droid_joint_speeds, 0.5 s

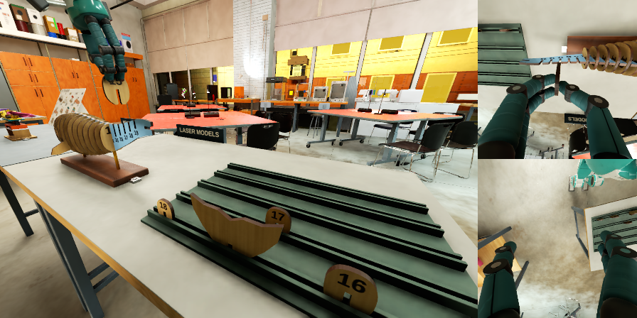R joints 19 147 19 88 -30 109 111, 291 -329 1333, 0 0 -100, 0 100 0, 126, tips 0 -75 146, 12 74 147, -12 74 147. L joints 139 126 -111 101 -78 99 101, 318 557 1106, 16 -6 -99, -13 99 -8, 0, tips 0 8 145, 12 -9 146, -12 -9 146. Torso joints 472. Base. Head 41 20. Camera 178 61 1065, 71 62 -34, 66 -75 0

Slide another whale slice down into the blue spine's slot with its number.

[0.01, 0.00, 0.00, 0.00, 0.00, 0.00, 0.00, 0.00, 0.000, 0.000, 0.000, 0.000, 0.000, 0.000, 0.000, 0.000, 0.000, 0.01, 0.07, -0.16, -0.14, -0.09, -0.11, -0.15, 1.00, 0.000, 0.000, 0.000, 0.000, 0.000, 0.000, 0.000, 0.000, 0.000, -0.001, 0.000, 0.000, 0.000, 0.00, 0.00]
